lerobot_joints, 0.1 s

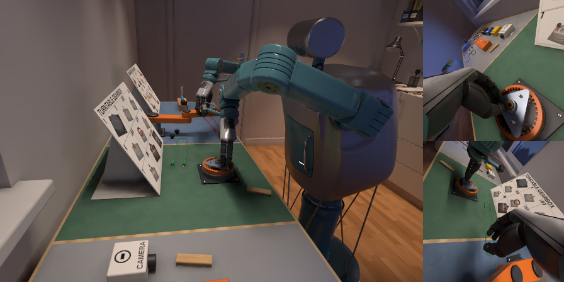R joints 118 74 -88 120 101 -61 -4, 502 -250 133, 0 0 -100, 63 78 0, 17, tips 15 31 125, 24 62 125, 6 63 125. L joints 132 3 -115 101 106 -101 172, 476 82 70, 0 0 -100, -10 -100 0, 26, tips 16 -26 124, 24 -67 126, 6 -67 126. Torso joints 129. Base. Camera 658 799 440, -17 -91 -38, -99 17 5
{"right_j1.pos": 118.0, "right_j2.pos": 73.9, "right_j3.pos": -88.4, "right_j4.pos": 120.4, "right_j5.pos": 100.7, "right_j6.pos": -61.3, "right_j7.pos": -4.4, "right_grip.pos": 17, "right_thumb_x.pos": 15.0, "right_thumb_y.pos": 30.9, "right_thumb_z.pos": 124.6, "right_index_x.pos": 24.3, "right_index_y.pos": 62.4, "right_index_z.pos": 125.4, "right_middle_x.pos": 6.1, "right_middle_y.pos": 62.9, "right_middle_z.pos": 125.4, "left_j1.pos": 132.2, "left_j2.pos": 3.2, "left_j3.pos": -115.3, "left_j4.pos": 100.9, "left_j5.pos": 106.5, "left_j6.pos": -100.7, "left_j7.pos": 172.1, "left_grip.pos": 27, "left_thumb_x.pos": 15.5, "left_thumb_y.pos": -26.5, "left_thumb_z.pos": 124.2, "left_index_x.pos": 24.0, "left_index_y.pos": -66.7, "left_index_z.pos": 125.7, "left_middle_x.pos": 6.3, "left_middle_y.pos": -67.4, "left_middle_z.pos": 125.6, "t1.pos": 129.4, "forward.pos": 0.0, "left.pos": 0.0, "turn_left.pos": 0.0}

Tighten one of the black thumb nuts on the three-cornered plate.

{"right_j1.pos": 117.9, "right_j2.pos": 74.0, "right_j3.pos": -88.5, "right_j4.pos": 120.4, "right_j5.pos": 100.8, "right_j6.pos": -61.3, "right_j7.pos": -4.4, "right_grip.pos": 18, "right_thumb_x.pos": 15.4, "right_thumb_y.pos": 30.2, "right_thumb_z.pos": 124.8, "right_index_x.pos": 24.3, "right_index_y.pos": 62.5, "right_index_z.pos": 125.4, "right_middle_x.pos": 6.2, "right_middle_y.pos": 62.9, "right_middle_z.pos": 125.4, "left_j1.pos": 132.4, "left_j2.pos": 3.4, "left_j3.pos": -115.2, "left_j4.pos": 102.0, "left_j5.pos": 105.3, "left_j6.pos": -100.4, "left_j7.pos": 170.8, "left_grip.pos": 17, "left_thumb_x.pos": 15.5, "left_thumb_y.pos": -30.6, "left_thumb_z.pos": 124.2, "left_index_x.pos": 24.0, "left_index_y.pos": -60.4, "left_index_z.pos": 125.7, "left_middle_x.pos": 6.3, "left_middle_y.pos": -61.5, "left_middle_z.pos": 125.6, "t1.pos": 129.4, "forward.pos": 0.1, "left.pos": -0.1, "turn_left.pos": 0.0}
